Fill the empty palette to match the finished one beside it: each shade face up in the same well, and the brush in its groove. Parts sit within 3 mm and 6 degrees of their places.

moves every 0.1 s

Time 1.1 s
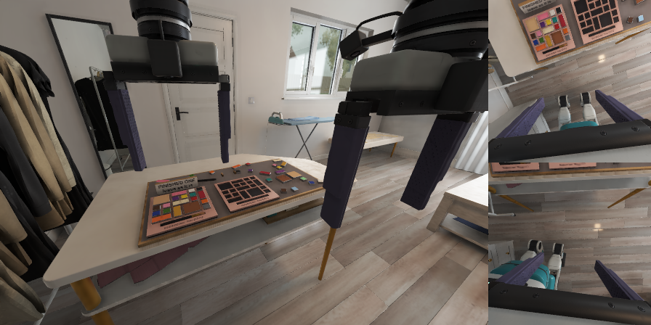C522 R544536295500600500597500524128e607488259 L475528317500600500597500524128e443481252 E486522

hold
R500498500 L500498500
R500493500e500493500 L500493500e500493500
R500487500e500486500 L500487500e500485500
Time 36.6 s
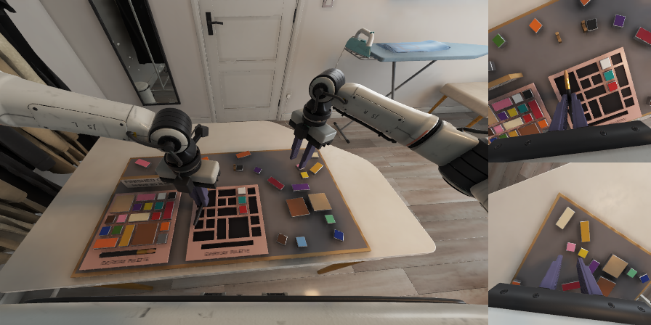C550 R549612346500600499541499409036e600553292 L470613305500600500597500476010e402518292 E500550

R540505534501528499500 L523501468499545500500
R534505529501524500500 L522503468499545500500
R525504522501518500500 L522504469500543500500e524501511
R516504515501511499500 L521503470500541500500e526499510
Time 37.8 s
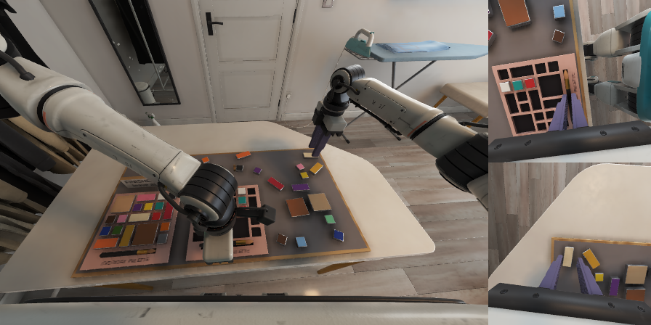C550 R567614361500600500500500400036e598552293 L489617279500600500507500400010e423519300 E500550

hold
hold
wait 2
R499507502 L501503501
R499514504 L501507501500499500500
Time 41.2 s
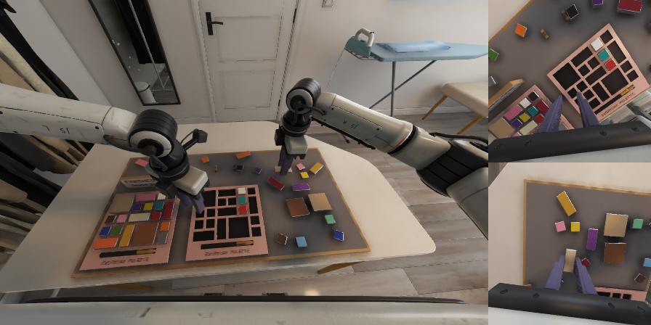C550 R530613335501600500504500400024e592557294 L462611304501600500594499465036e394518286 E500550

R451500463500498501500 L464500533500457501500
R452502464e473500510 L465496534501457501500
R452503464499499500500e470500510 L465492533500457500500
R453502465499498500500e467504508 L464492534500457500500
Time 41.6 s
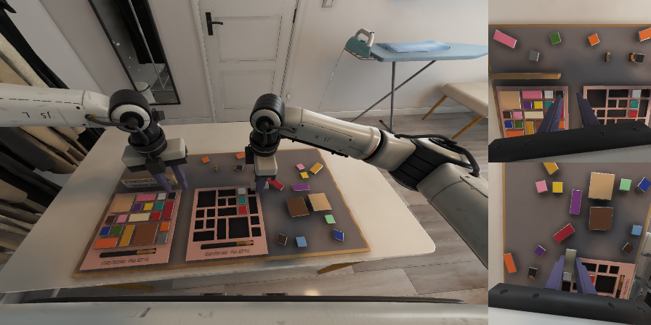C550 R509614319501600500506500400024e580558298 L447609318501600500595500530036e386518280 E500550

R454503466e464506506 L464496533500457501500
R459504470500499501500e466498506 L465499532501458501500
R466504475500499501500e473493505 L467500531501459501500
R476502482e480495503 L471500528500464500500
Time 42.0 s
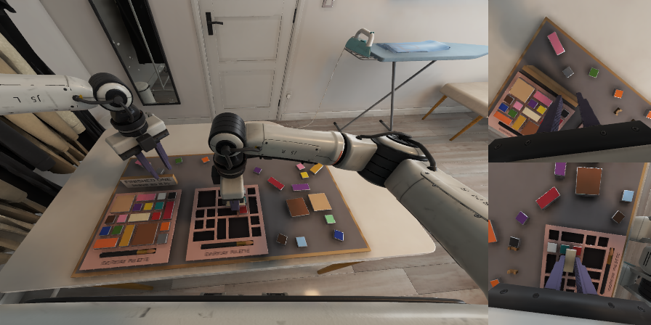C550 R491616306500600501508501400024e566558301 L431608333500600500558500582036e385519278 E500550

R485502488 L476500524500470500500
R491501493 L482501517501478501500
L488500511501486501500
R500500500500499500500 L493504506501492500500
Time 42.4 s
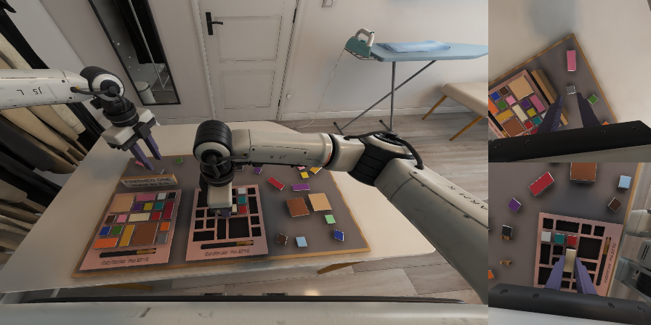C550 R487616302500600500508500400024e562558301 L423608340500600500526500597036e385520279 E500550

L498511503
L500514501
L500512500
L500508500
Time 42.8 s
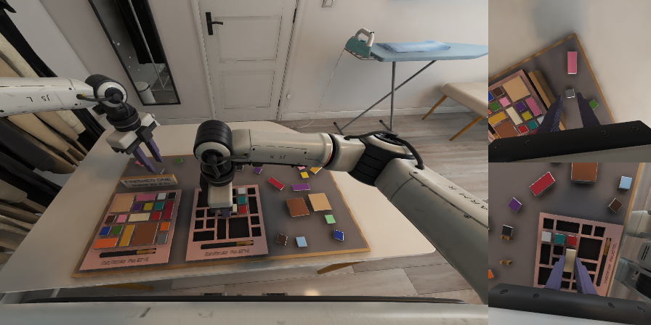C550 R487616302500600500509500400024e562558301 L422613341500600500523500597036e385522280 E500550

hold
hold
hold
hold
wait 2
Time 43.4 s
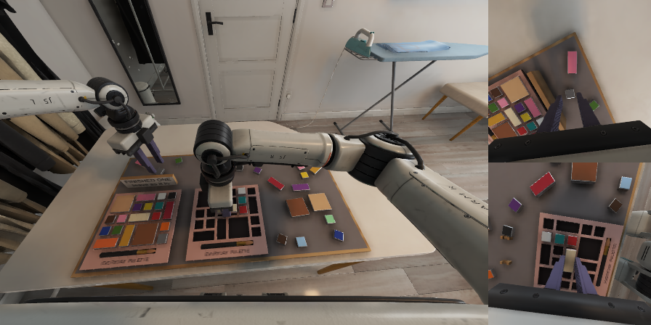C550 R487616302500600500509500400024e562558301 L422614341500600500523500597036e385522280 E500550

R499504500 L499506501500498500500
R498507501 L498513502500496500500
R498507501 L499515501
R499506500 L500513501500499500500
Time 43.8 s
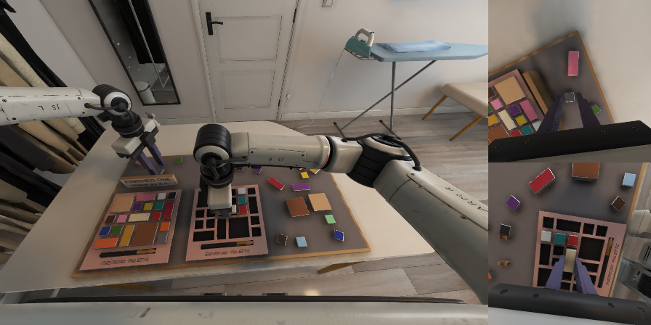C550 R486619303500600500509500400024e561558301 L422619342500600500520500598036e386524281 E500550

R500507500 L500510500
R500507500 L500506500
R500505500
L500501500
hold
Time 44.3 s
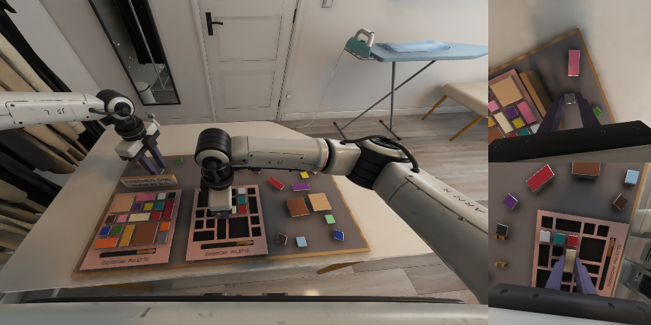C550 R486621303500600500509500400024e561560301 L422622342500600500519500598036e386526282 E500550

hold
R500500500
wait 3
R500500500500500500510 L500500500500500500482
R500500500500500500508
hold
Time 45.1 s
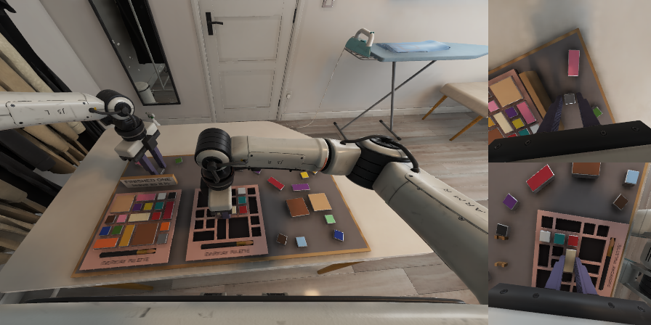C550 R486621303500600500509500400027e561559301 L422622342500600500519500598036e386526281 E500550

hold
hold
hold
L500499500
R500495500 L500494502500500500493
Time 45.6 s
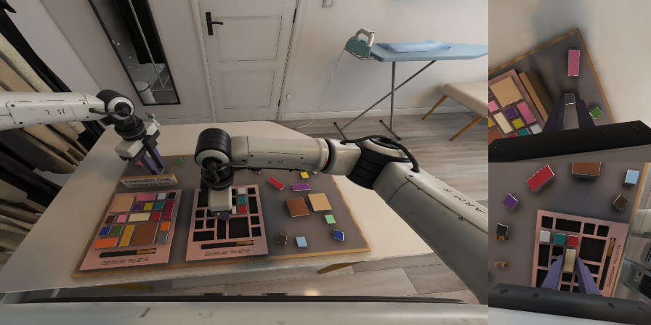C550 R486621303500600500509500400032e561559301 L422622342500600500519500598024e386526281 E500550

R501489500 L500488504
R505485502500499500500 L500482503
R510483505500498500504 L500478501
R520486510500495500500 L504475496500502501500
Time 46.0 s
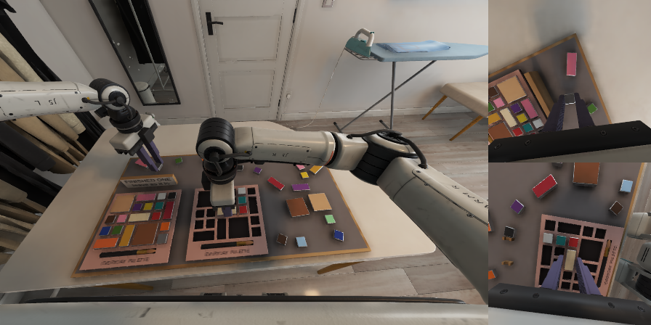C550 R489615304500600500510500401032e563556302 L422614343500600500519499598024e386523281 E500550

R529492515500493500500 L510474490499504501500
R540495521499491500500 L519482485499508500500
R547496525500489500500 L528493482500511500500
R553497527500487500500 L536499477500515500500e506493504
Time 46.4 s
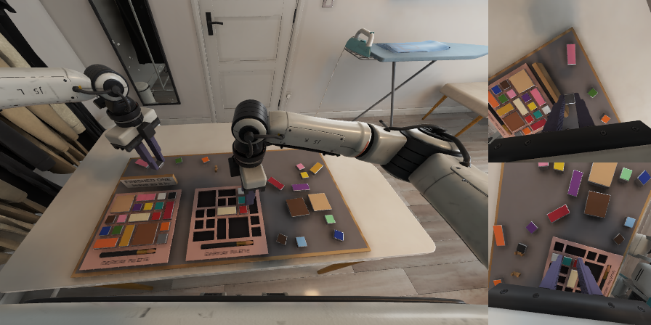C550 R505612312499600500524500403036e579553300 L429607337500600500530500595024e385519279 E500550

R556498529500487499500 L544500473499519500500e510491507
R557498530500487499500 L550501469499521500500
R557499530500486499500 L552501468500522499500
R557501530500486500500 L553504467499523499500
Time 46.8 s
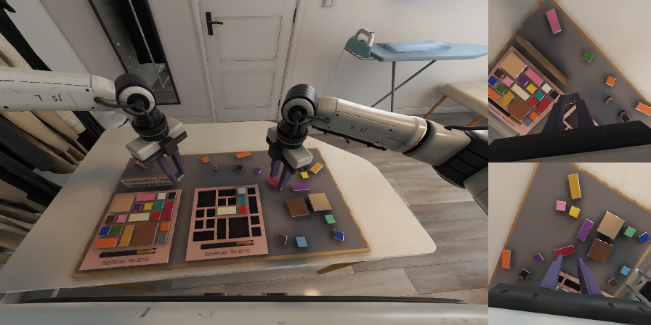C550 R530611325500600500543500410036e598550293 L450607324499600501558500581024e391516284 E500550

R557502529500487500500 L553509467499523499500
R556503528500487499500 L553513467499522500500e534500523
R552504527500487499500 L553513467500522499500e538499522
R545505524501489499500 L553509467500523499500
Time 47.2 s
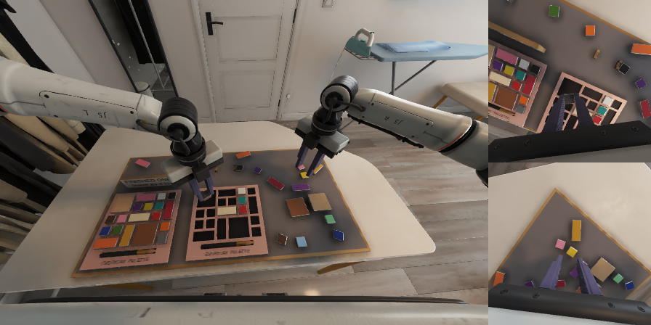C550 R554612338500600499560500420036e609548287 L474612310499600500582500557024e406516294 E500550

R538505520501491500500 L553505467500523499500
R527504514500493500500 L551504468500522499500
R517503509500496499500 L549504470499520500500
R508502505501498499500 L542504474499518500500
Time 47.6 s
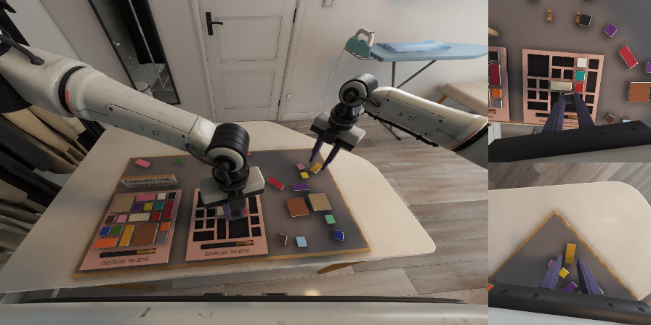C550 R566614344500600499568500427036e611548284 L496614296499600500596501527024e428518301 E500550

L535504478500515499500e537502504
L525503484500510499500
L516502490500507499500
R500500500 L508502495
